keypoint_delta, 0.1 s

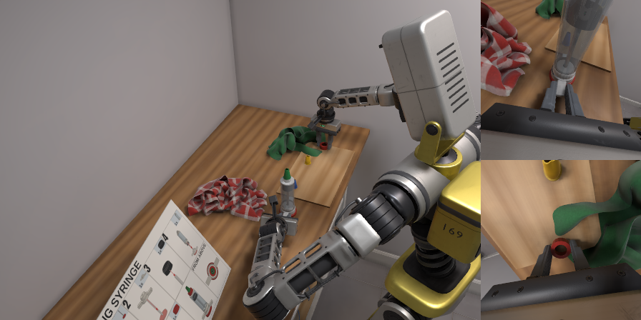R 265 1009 1345, 1 100 0, -83 1 55, 35. L 72 1011 958, 24 53 81, 96 0 -29, 17. Base. Camera 1036, -5 62 78, 100 8 0

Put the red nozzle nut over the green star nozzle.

R497472495495500507505500492 L500500500484500505516500495 B500500500
